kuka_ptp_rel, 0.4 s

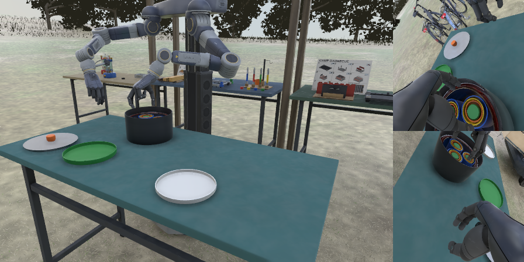R joints 23 79 -104 64 108 -53 -52, 536 -55 131, -2 -17 -99, 10 98 -17, 30, tips 15 24 125, 24 69 125, 6 69 125, -10 40 66, -21 39 60. L joints 78 52 -100 111 40 -62 13, 448 222 146, 0 7 -100, -92 38 3, 79, tips 15 0 124, 24 -94 126, 6 -94 125, -10 -41 64, -22 -40 57. Torso joints 679. Base. Camera 1106 1264 426, -66 -68 -32, -72 69 0

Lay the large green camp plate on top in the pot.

R: PTP_REL {A1 0.06, A2 0.04, A3 -0.03, A4 0.15, A5 -0.04, A6 0.04, A7 0.09}
R: GRIP(29.6)
L: PTP_REL {A1 -9.71, A2 6.60, A3 5.19, A4 -8.42, A5 16.82, A6 2.14, A7 -17.46}
L: GRIP(79.3)
L: SET_ring({ring_x -0.2, ring_y 0.7, ring_z 1.0})
L: SET_little({little_x 0.7, little_y 0.1, little_z 1.4})
